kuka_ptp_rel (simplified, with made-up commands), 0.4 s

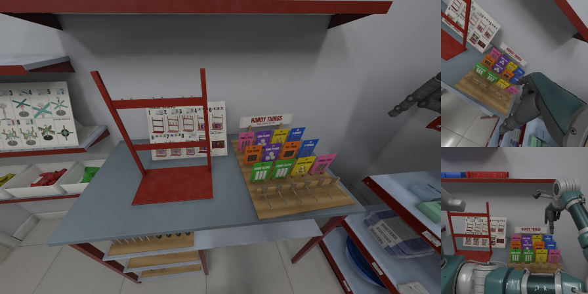R joints 57 116 -13 108 115 -90 10, 303 -425 435, 0 0 -100, 100 0 0, 72, tips 15 -12 123, 16 105 124, 6 43 75, -10 40 66, -21 39 60. Torso joints 697. Base. Camera 135 -19 571, 77 -12 -62, -16 -99 0

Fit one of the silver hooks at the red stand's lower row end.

PTP_REL {A1 3.24, A2 -2.12, A3 -8.92, A4 7.29, A5 -4.80, A6 7.40, A7 4.31}
GRIP(49.6)
SET_thumb({thumb_x 0.3, thumb_y 17.0, thumb_z 1.0})
SET_index({index_x -0.2, index_y -16.2, index_z 0.8})
SET_base({forward -0.3, left 0.2, turn_left -0.01})
